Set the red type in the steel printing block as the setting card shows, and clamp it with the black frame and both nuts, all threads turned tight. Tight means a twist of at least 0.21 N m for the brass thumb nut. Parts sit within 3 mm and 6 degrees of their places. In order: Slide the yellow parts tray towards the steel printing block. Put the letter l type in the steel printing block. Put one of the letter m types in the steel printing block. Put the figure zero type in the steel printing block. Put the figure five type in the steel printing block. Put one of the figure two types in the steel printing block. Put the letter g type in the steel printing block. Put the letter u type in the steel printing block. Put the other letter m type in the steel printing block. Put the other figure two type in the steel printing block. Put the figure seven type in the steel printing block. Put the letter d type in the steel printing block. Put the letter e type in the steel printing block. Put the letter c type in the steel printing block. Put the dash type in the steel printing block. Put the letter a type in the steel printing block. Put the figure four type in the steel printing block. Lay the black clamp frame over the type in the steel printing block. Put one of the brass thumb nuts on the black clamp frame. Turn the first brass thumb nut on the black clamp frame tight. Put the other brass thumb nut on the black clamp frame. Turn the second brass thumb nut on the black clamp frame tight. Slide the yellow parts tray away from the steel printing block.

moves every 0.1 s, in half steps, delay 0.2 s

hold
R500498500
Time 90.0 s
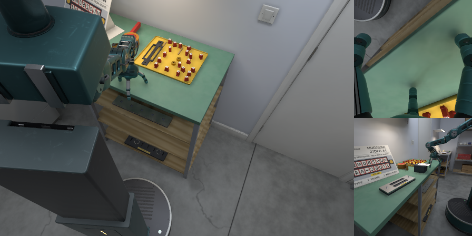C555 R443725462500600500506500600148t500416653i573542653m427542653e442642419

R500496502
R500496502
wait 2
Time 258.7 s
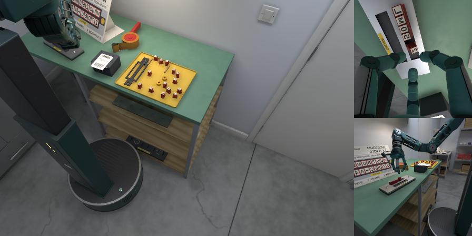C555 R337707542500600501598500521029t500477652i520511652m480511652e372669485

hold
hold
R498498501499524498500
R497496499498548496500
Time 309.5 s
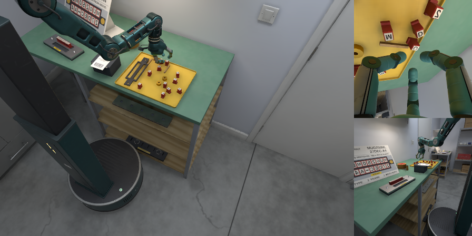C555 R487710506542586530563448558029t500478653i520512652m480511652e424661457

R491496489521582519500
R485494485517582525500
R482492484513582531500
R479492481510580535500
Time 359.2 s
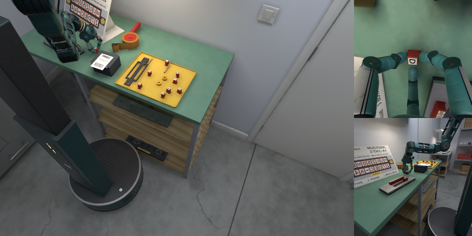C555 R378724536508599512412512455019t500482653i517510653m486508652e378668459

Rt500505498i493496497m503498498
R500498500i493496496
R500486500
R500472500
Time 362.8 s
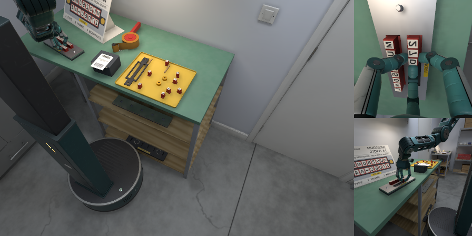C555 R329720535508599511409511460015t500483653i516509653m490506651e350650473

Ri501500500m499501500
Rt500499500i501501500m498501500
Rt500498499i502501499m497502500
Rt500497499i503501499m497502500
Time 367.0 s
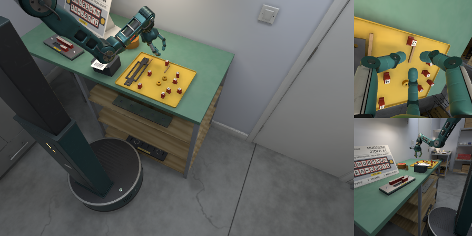C555 R484703506541591496563469428029t500477652i520511653m481511652e424662455

R566506440530586529500
R555512446531584532500
R546514454534580533500
R532522467529566527500
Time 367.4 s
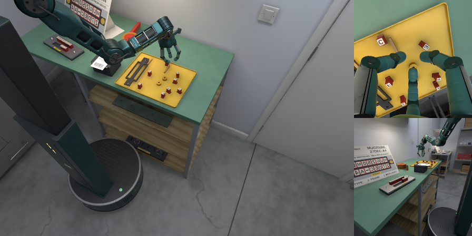C555 R499704493515599498507496400029t500477652i520511653m481511652e434658448

R516530482519544518500
R506528493508522509500
R500514500503508503500
hold
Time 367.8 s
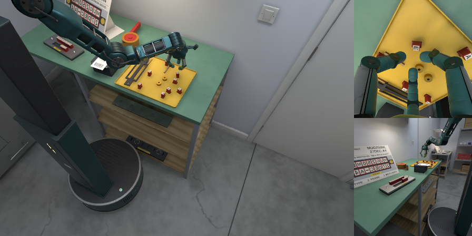C555 R505710487498599513463512408029t500477652i520511653m481511652e436658443

hold
hold
R499520498500498500500
R499540498
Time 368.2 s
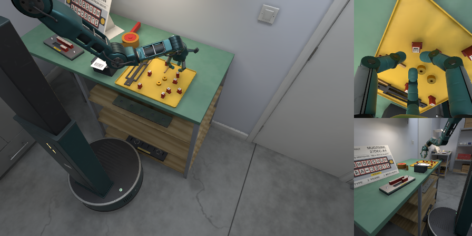C555 R505711487498599514462512408029t500477652i520511653m481511652e436658443

R501544497
R502536499
R500530500
R500524500
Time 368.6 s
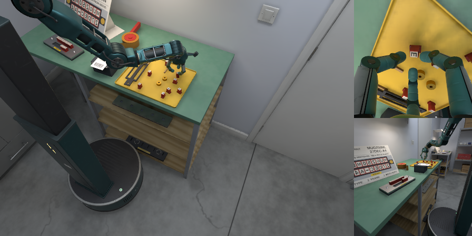C555 R505718487498599514463512408029t500477652i520511653m481511652e437657443

R498514501
hold
hold
hold
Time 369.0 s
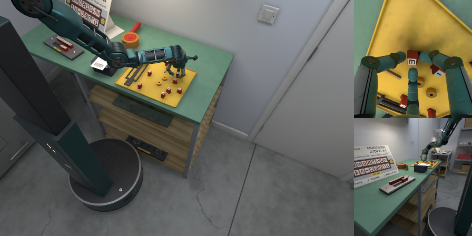C555 R505723487498599514463512408029t500477652i520511653m481511652e437657443

R499500498t500506500i495497500m505497500
Rt500511500i491495500m509495500
Rt500503499i495497498m504497498
Rt500503498i495497497m504498497
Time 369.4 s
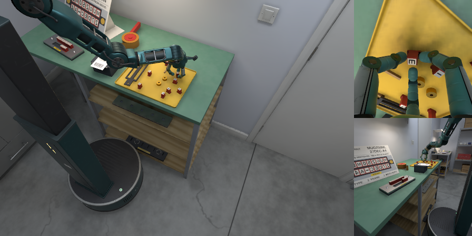C555 R505722487498599514463512408020t500482653i516509653m484509653e437657443

R500492500
R501478502t500506498i494496498m504498499
R499460503498494496500m503498500
R493446505493486490500
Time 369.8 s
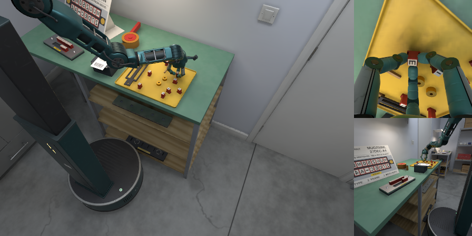C555 R505720487498599514463512408016t500482652i515509652m489507650e437658443

R479446513483468481500
R462460527475442472500
R445476539471426467500
R431482547470420465500
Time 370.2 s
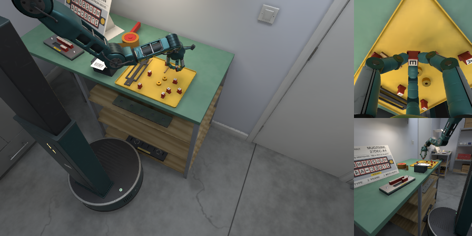C555 R501710490510599504489505401014t500483652i516509653m491505650e432660445

R420486552471420467500
R411488555474418470500
R401490557476416473500
R394494558477416473500
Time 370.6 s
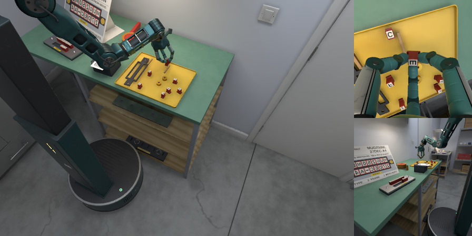C555 R481706502539592498553476419014t500483652i516509653m491505650e419665450

R392496559480416474500
R390496558482418477500
R389498556484418477500
R387500552486418478500
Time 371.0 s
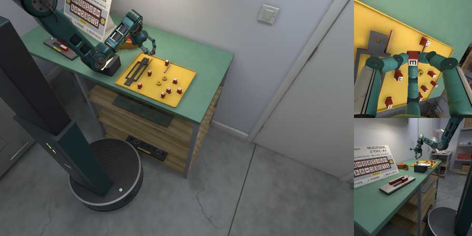C555 R461704514553584512581455463014t500483652i516509653m491505650e406669450

R387498550489420479500
R386498549491420478500
R386500544491420478500
R385500542491420478500
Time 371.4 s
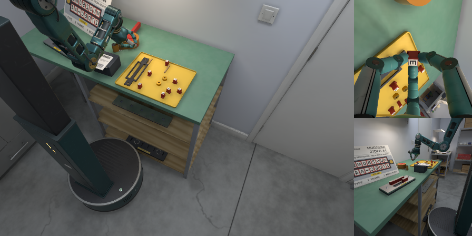C555 R435704526552576538577439519014t500483652i516509653m491505650e397671449

R385500540492420477500
R384500539493420479500
R382500535492420477500i493496497
R383500532492420475500
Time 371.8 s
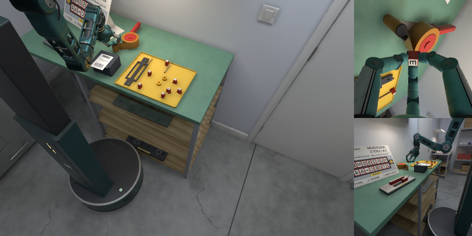C555 R409704535534572561540431560014t500483652i516509653m491505650e390671449

R382502529492420475500
R380502525491420473500
R379502521488420472500
R379502517486418471500
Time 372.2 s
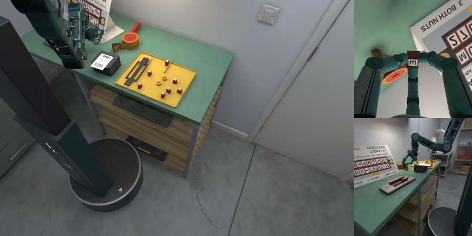C555 R382704542508572569483433572014t500483652i515509653m491505650e384670452

R379500512484416468500
R379500508481418467500
R384500504476420464500
R391500499474420463500
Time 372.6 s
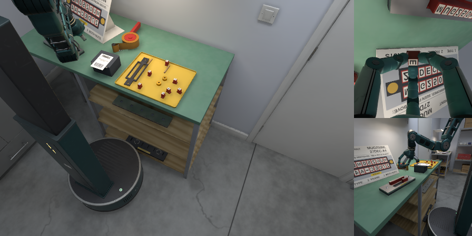C555 R351705544485583554423456546014t500483652i515509653m491505650e374666461

R399500493471422462500
R410502488470422461500
R425504486471424458500
R442506486471426458500
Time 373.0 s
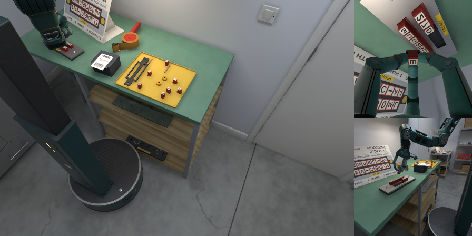C555 R332706542486595528401484504014t500483652i515509653m491505650e359655472

R460512487475438467500
R479524492484460478500
R493524494493478488500
hold
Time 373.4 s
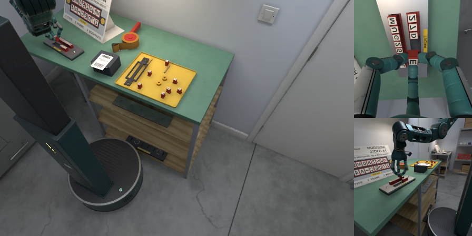C555 R323709539504600508408506461014t500483652i515509653m491505650e347644477

hold
hold
R500502500
hold
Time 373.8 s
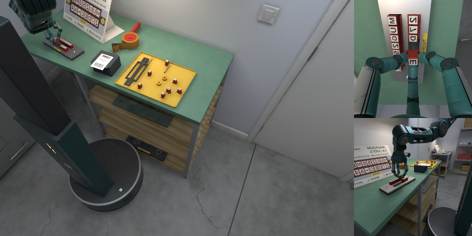C555 R323710539505600507410508458014t500483652i515509653m491505650e346644477

hold
R510508498496502510500
R520516496493502518500
R518526497495502513500
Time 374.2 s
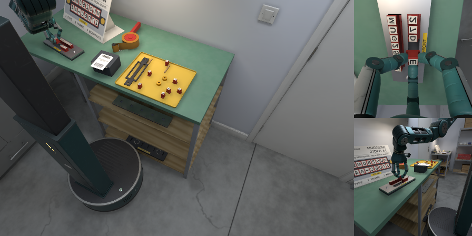C555 R323711539502600506409504458014t500483652i515509653m491505650e348645477

R506530499
R500528500
R498522501
R500516500
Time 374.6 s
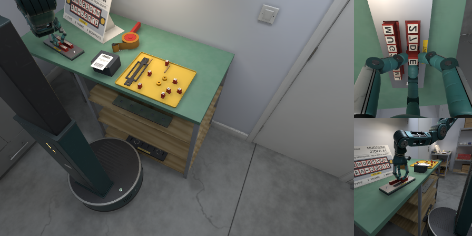C555 R325718538496600503409498459014t500483652i515509653m491505650e351647477

R502512499
R506508498
R506504498
R503502497t500504499i493495496
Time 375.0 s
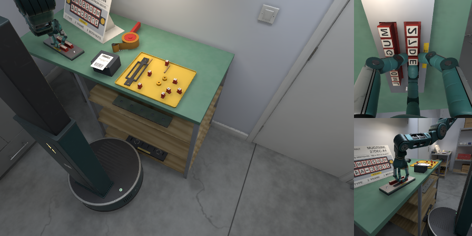C555 R326720538496600504409498459014t500483652i515509653m491505650e351647478

hold
hold
hold
Rt500504499i495497498
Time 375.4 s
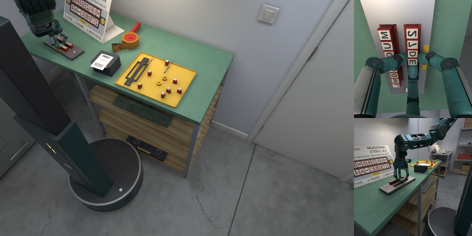C555 R326720538496600504409498459014t500482653i515509652m491505650e351647477

Rt500501499i498499499
R499500498t500499500i501500500
Rt500499500i501501500m499501500
Rt500498500i501501500m498501500
Rt500497500i502501500m497502500
hold
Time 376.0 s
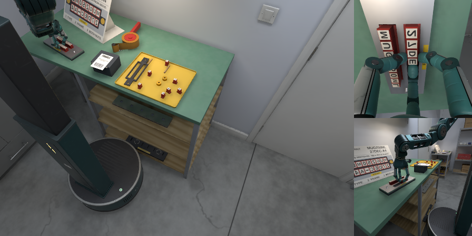C555 R326720538496600504409498459017t500480653i516509653m490506650e351648477

Rm496502501
hold
hold
R500486500t500499500i502501500m496502501
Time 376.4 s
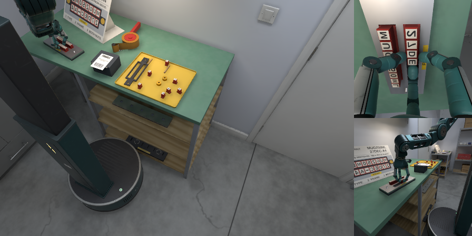C555 R326720537496600504409498459023t500478653i518510653m486508651e351648477

R503468501m496502501
R513446501496500500500t500499499m496502501
R531434502490502498500m497502501
R568444506485506495500
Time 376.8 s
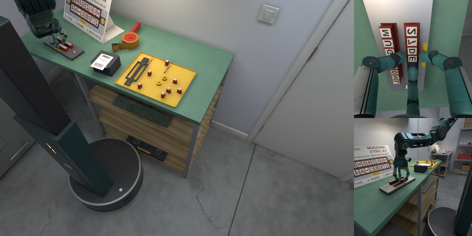C555 R326715538496600503409498459027t500477653i519511653m483510652e352649476

R602462509480512493500
R621478507480516493500
R624486506482516493500
R624492501482516494500
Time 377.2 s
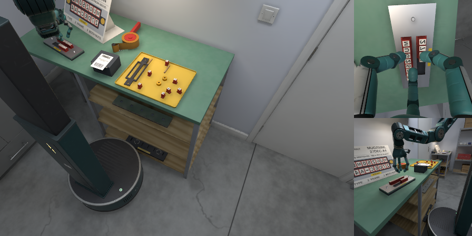C555 R343705539499600491406496465029t500477652i520511653m481511652e361650480

R623494498485518495500
R621496494487518495500
R623494493488520497500
R622494491490520498500
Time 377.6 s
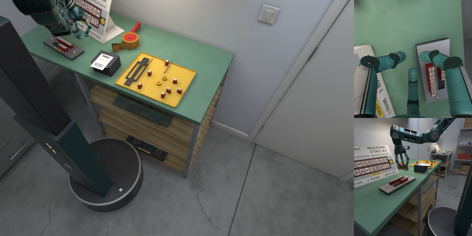C555 R371703538501598479402496478029t500477652i520511653m481511652e373651484

R623496489490520498500
R624494484492522497500
R621492483495522498500
R620492480495522498500
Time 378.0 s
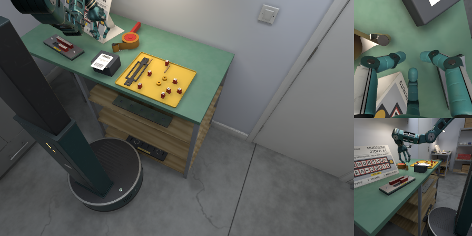C555 R398702536498596472400496494029t500477652i520511653m481511652e387651486

R621492477497522499500
R622490474499522498500
R620488471499522498500
R619488469501520497500
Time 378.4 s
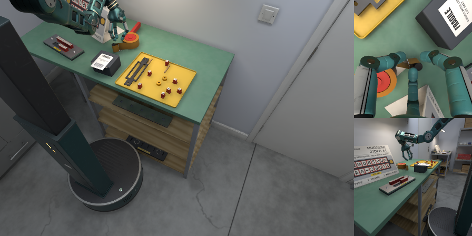C555 R428699530493595470401497514029t500477652i520511653m481511652e401650486

R619486467503520497500
R618486465505518496500
R617484463507518495500
R614484462508516494500
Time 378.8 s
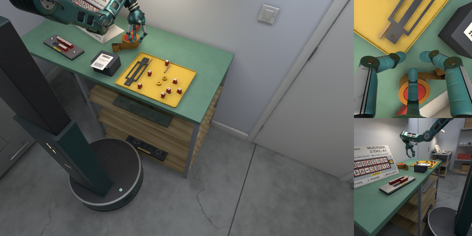C555 R455697523489596473404498529029t500477652i520511653m481511652e415647485

R614482460510514493500
R613482459512514493500
R606482459512514493500
R585484466510510493500
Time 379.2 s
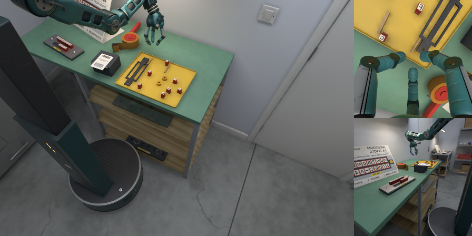C555 R477693516490598480408498539029t500477652i520511653m481511652e429642480

R562488476508506492500
R532494489
hold
R498500501
